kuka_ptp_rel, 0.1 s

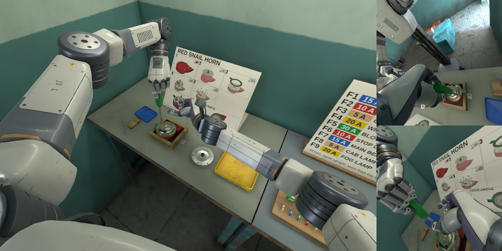R joints 59 -4 -86 64 -4 -15 145, 583 302 165, -5 95 -31, 100 6 0, 23, tips 15 21 125, 15 73 126, 6 44 74, -10 41 66, -21 39 60. L joints 94 32 -111 37 124 -116 -152, 581 368 216, -1 0 -100, 92 38 -1, 11, tips 15 -29 124, 15 -65 125, 6 -45 63, -10 -43 56, -22 -42 51. Torso joints 777. Base. Head 24 48. Camera 122 32 647, 61 27 -74, 41 -91 0

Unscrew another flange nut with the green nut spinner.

R: GRIP(23.2)
L: PTP_REL {A1 -0.09, A2 -0.03, A3 0.01, A4 -0.07, A5 -0.03, A6 0.06, A7 -0.06}
L: GRIP(0.0)
